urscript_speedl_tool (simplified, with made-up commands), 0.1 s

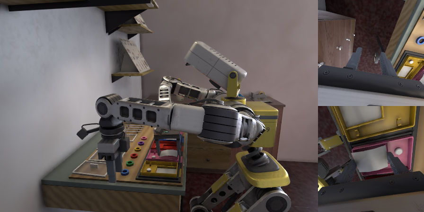R 36 423 849, 7 100 -2, -99 7 15, 78. L -136 341 554, 1 100 0, 15 0 99, 46. Base. Camera 479, 0 24 97, 100 2 0

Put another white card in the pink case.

right: speedl(in_tool([-0.001, 0.001, 0.029, 0.00, 0.00, 0.00]), a=5)
right: rq_move(74)
left: speedl(in_tool([0.000, 0.000, 0.000, 0.00, 0.00, 0.00]), a=5)
left: rq_move(149)
set_base([0.000, 0.000, 0.00])
